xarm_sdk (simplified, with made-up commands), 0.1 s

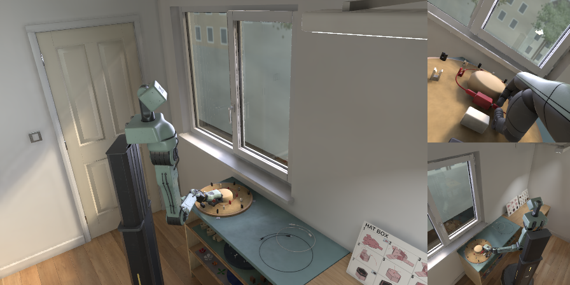R 291 517 30, 28 29 -92, 78 49 39, 0, tips 21 43 129, 25 66 132, 8 54 76, -13 51 68. Base. Camera 434 -1442 1381, -7 91 -41, 100 5 -6
arm.set_servo_cartesian([290.8, 517.4, 29.6, 156.9, -5.5, 124.1])
arm.set_gripper_position(0)
arm.move_thumb(21.3, 42.9, 129.0)
arm.move_index(24.5, 65.7, 132.3)
arm.move_middle(7.8, 54.4, 76.1)
arm.move_ring(-13.5, 51.4, 67.9)
base.move(0.0, 0.0, 0.0)

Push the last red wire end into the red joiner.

arm.set_servo_cartesian([290.3, 518.0, 28.5, 156.9, -5.3, 124.2])
arm.set_gripper_position(2)
arm.move_thumb(21.3, 42.9, 127.9)
arm.move_index(24.5, 67.7, 132.2)
arm.move_middle(7.8, 54.5, 76.1)
arm.move_ring(-13.5, 51.4, 67.8)
